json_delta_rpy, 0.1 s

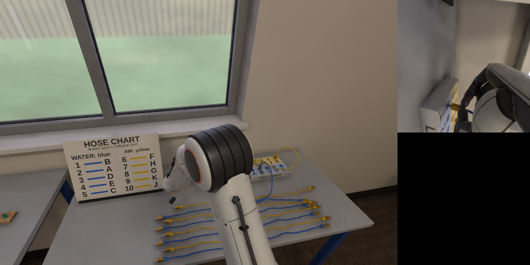R 686 -15 77, 23 -79 -56, 97 25 3, 0, tips 24 52 155, 26 78 158, 9 64 89, -14 62 79, -31 59 72. Base. Camera 29 141 774, 82 -15 -56, -18 -98 0

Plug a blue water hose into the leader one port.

{"arm": {"position": {"x": -0.7, "y": 0.6, "z": -2.8}, "rotation": {"roll": -0.5, "pitch": -0.4, "yaw": 0.2}}}
